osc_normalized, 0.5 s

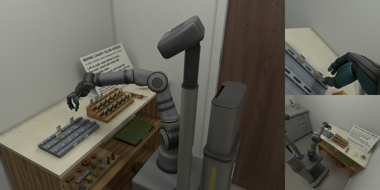R 565 106 933, 11 1 -99, 99 -2 11, 16, tips 12 25 104, 18 54 106, 4 53 105. Base. Camera -280 794 1535, 47 -75 -46, -86 -51 -3

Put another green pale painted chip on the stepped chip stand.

[-0.058, 0.566, -0.150, -0.017, -0.013, 0.025, 0.60, 0.000, 0.000, 0.000, 0.000, 0.000, 0.000, 0.000, 0.000, 0.000, 0.000, 0.000, 0.000]
